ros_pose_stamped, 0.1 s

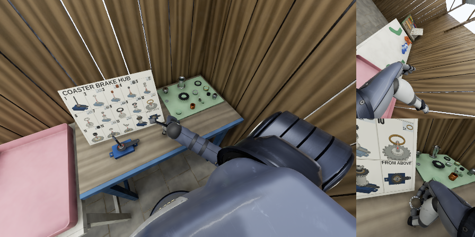R 485 -227 848, 30 23 -93, 65 -76 1, 22, tips 17 21 107, 17 72 107, 6 43 71, -10 40 63, -21 39 57. L 476 444 1339, 100 1 7, -2 -92 40, 96, tips 15 12 123, 21 -106 124, 4 -106 125, -13 -107 122, -28 -104 102. Base. Head -36 55. Camera 108 -43 1518, 47 -34 -82, -59 -80 0
right_pose: {position: {x: 0.4849, y: -0.2273, z: 0.8479}, orientation: {x: -0.921, y: -0.339, z: -0.183, w: 0.060}}
right_gripper: {position: 0.0220}
right_thumb: {thumb_x: 0.0166, thumb_y: 0.0206, thumb_z: 0.1066}
right_index: {index_x: 0.0170, index_y: 0.0717, index_z: 0.1074}
right_middle: {middle_x: 0.0061, middle_y: 0.0434, middle_z: 0.0715}
right_ring: {ring_x: -0.0101, ring_y: 0.0400, ring_z: 0.0634}
right_little: {little_x: -0.0212, little_y: 0.0394, little_z: 0.0574}
left_pose: {position: {x: 0.4763, y: 0.4436, z: 1.3386}, orientation: {x: 0.667, y: 0.142, z: 0.716, w: 0.147}}
left_gripper: {position: 0.0960}
left_thumb: {thumb_x: 0.0150, thumb_y: 0.0120, thumb_z: 0.1231}
left_index: {index_x: 0.0211, index_y: -0.1057, index_z: 0.1242}
left_middle: {middle_x: 0.0040, middle_y: -0.1062, middle_z: 0.1253}
left_ring: {ring_x: -0.0126, ring_y: -0.1069, ring_z: 0.1215}
left_little: {little_x: -0.0282, little_y: -0.1044, little_z: 0.1022}
base: {forward: 0.0000, left: 0.0000, turn_left: 0.000}
head: {pan: -0.636, tilt: 0.953}

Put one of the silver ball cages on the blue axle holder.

right_pose: {position: {x: 0.4849, y: -0.2275, z: 0.8478}, orientation: {x: -0.921, y: -0.339, z: -0.183, w: 0.060}}
right_gripper: {position: 0.0070}
right_thumb: {thumb_x: 0.0166, thumb_y: 0.0226, thumb_z: 0.1056}
right_index: {index_x: 0.0170, index_y: 0.0687, index_z: 0.1064}
right_middle: {middle_x: 0.0061, middle_y: 0.0434, middle_z: 0.0685}
right_ring: {ring_x: -0.0101, ring_y: 0.0404, ring_z: 0.0612}
right_little: {little_x: -0.0206, little_y: 0.0393, little_z: 0.0562}
left_pose: {position: {x: 0.4764, y: 0.4436, z: 1.3385}, orientation: {x: 0.667, y: 0.142, z: 0.716, w: 0.147}}
base: {forward: -0.0001, left: 0.0000, turn_left: 0.000}
head: {pan: -0.634, tilt: 0.954}
